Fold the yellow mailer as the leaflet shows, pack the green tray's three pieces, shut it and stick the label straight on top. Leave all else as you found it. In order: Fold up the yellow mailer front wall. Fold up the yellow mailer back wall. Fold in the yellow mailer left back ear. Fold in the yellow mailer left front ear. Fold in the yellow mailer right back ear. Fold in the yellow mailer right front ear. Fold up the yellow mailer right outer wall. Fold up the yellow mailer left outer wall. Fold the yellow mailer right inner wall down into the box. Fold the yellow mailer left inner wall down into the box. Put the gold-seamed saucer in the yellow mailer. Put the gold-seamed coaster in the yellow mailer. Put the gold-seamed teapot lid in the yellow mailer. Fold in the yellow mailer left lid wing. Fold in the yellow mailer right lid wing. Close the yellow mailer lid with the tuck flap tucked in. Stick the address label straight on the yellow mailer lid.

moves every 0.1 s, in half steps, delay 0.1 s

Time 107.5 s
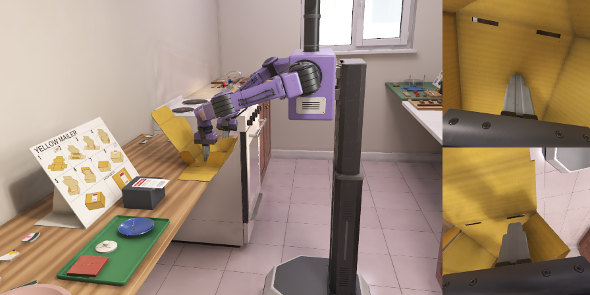C518 R491644707485588454597503474000e556560781 L471651678500600500403500524000e495572601

R485498555504500498500
R490498588510502503500
R495502598514504505500e545494524
R501504590514504505500e543494522
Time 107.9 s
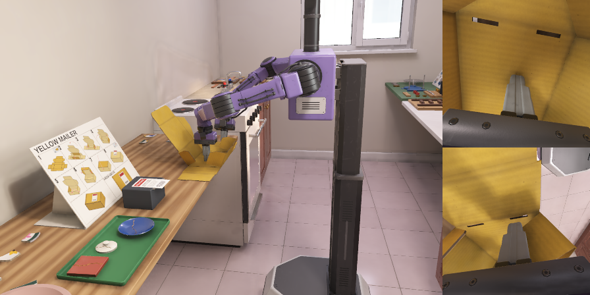C518 R489644710489589456597500476000e556559780 L471651678500600500403500524000e495572601

R503504562
R502504536
hold
hold
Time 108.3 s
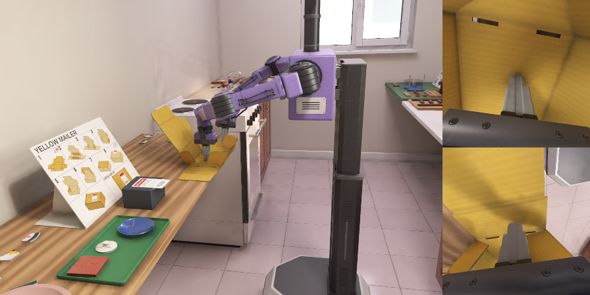C518 R490644722486591461597504474000e561558783 L471651678500600500403500524000e495572601

hold
R496502502
R498502504
R503500510 L500516498
R515498521500500498500 L502514496500498498500
R528496535 L506514496500496500500
